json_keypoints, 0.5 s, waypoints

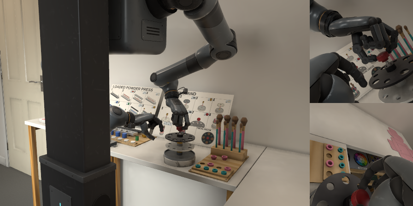R 405 -10 948, -1 2 -100, -52 -86 -1, 13, tips 17 26 108, 26 66 109, 6 45 63, -14 43 56. L 348 75 926, 55 -21 -81, -80 14 -58, 21, tips 17 -21 123, 26 -72 124, 6 -44 75, -13 -40 67. Base. Camera -528 -605 1250, 77 61 -17, 62 -78 1
{"right": {"points": [406.2, -12.6, 1067.5, 413.6, 4.1, 947.8, 396.3, -24.4, 947.4], "thumb": [17.3, 25.7, 107.8], "index": [25.7, 65.6, 109.0], "middle": [5.6, 45.4, 63.4], "ring": [-13.5, 42.7, 56.4]}, "left": {"points": [281.6, 100.7, 1022.4, 331.3, 78.0, 913.7, 364.2, 72.4, 937.6], "thumb": [17.2, -20.6, 123.3], "index": [25.8, -72.2, 124.5], "middle": [5.6, -44.0, 74.7], "ring": [-13.1, -40.2, 66.8]}, "base": [0.0, 0.0, 0.000]}

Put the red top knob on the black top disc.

{"right": {"points": [406.4, -14.5, 1057.9, 410.5, -2.6, 938.2, 399.6, -19.4, 937.8], "thumb": [17.6, 30.8, 106.2], "index": [24.7, 59.7, 106.5], "middle": [5.6, 44.6, 63.9], "ring": [-13.4, 42.7, 56.3]}, "left": {"points": [281.6, 100.2, 1022.5, 331.1, 77.7, 913.5, 364.4, 72.0, 937.8], "thumb": [17.1, -20.4, 123.1], "index": [26.2, -72.9, 124.4], "middle": [5.6, -44.0, 74.0], "ring": [-13.1, -40.2, 66.9]}}
